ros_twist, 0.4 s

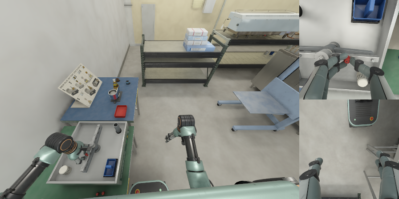R 395 -214 954, 0 0 -100, 0 100 0, 126, tips 0 -75 146, 12 74 147, -12 74 147. L 326 369 980, 3 0 -100, -100 6 -3, 4, tips 0 9 144, 12 -12 146, -12 -12 146. Base. Camera 131 -4 1661, 67 -5 -74, -7 -100 0

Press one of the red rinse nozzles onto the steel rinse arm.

right_twist: {linear: {x: 0.000, y: 0.000, z: 0.000}, angular: {x: 0.00, y: 0.00, z: 0.00}}
right_gripper: {position: 0.126}
right_thumb: {thumb_x: 0.000, thumb_y: 0.000, thumb_z: 0.000}
right_index: {index_x: 0.000, index_y: 0.000, index_z: 0.000}
right_middle: {middle_x: 0.000, middle_y: 0.000, middle_z: 0.000}
left_twist: {linear: {x: 0.000, y: 0.002, z: -0.002}, angular: {x: 0.00, y: 0.00, z: 0.00}}
left_gripper: {position: 0.031}
left_thumb: {thumb_x: 0.000, thumb_y: 0.043, thumb_z: 0.009}
left_index: {index_x: 0.000, index_y: -0.036, index_z: 0.007}
left_middle: {middle_x: 0.000, middle_y: -0.036, middle_z: 0.007}
cmd_vel: {linear: {x: 0.000, y: 0.000}, angular: {z: 0.000}}
